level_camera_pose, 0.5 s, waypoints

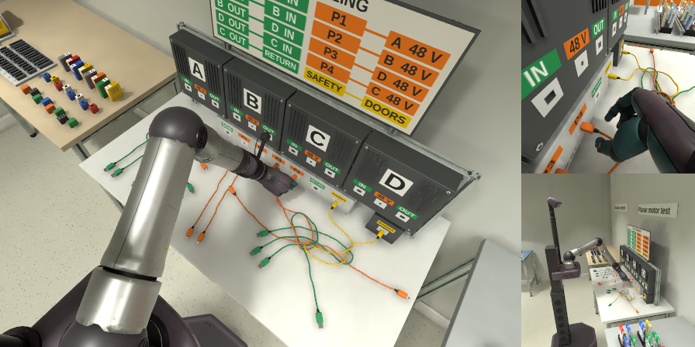R 117 883 574, 34 82 46, 80 1 -60, 17, tips 15 25 124, 15 69 125, 6 44 72, -10 41 62, -21 39 56. Base. Camera 1760, 2 83 56, 100 -3 0
R529721394534582546580501440017t500500500i500500500m500500500r500500500l500500500 B500500500

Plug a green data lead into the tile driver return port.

R522717384523582552591500459017m500500502r500500502l500501502 B500499500
